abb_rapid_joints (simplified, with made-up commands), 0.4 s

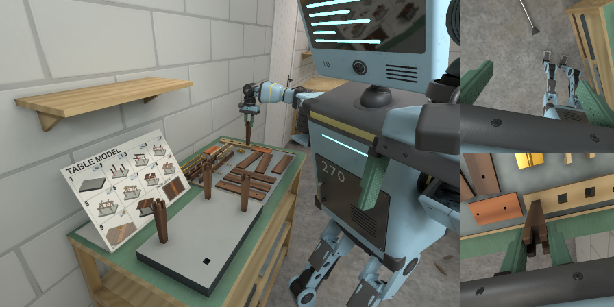R joints 109 129 -88 73 -91 92 -95, 5 -801 159, 0 0 -100, 63 -78 0, 26. L joints 150 55 -94 98 120 -116 49, 400 318 440, 0 0 -100, 0 -100 0, 110. Torso joints 469. Base. Camera 662 416 621, -37 -83 -43, -92 40 1
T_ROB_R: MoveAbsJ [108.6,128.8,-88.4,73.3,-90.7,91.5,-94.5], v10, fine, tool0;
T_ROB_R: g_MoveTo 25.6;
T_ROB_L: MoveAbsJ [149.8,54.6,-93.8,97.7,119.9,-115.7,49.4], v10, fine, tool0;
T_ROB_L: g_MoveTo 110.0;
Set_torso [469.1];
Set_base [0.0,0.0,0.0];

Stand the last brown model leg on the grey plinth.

T_ROB_R: MoveAbsJ [106.2,128.8,-84.5,73.3,-89.8,93.8,-94.5], v60, fine, tool0;
T_ROB_R: g_MoveTo 15.5;
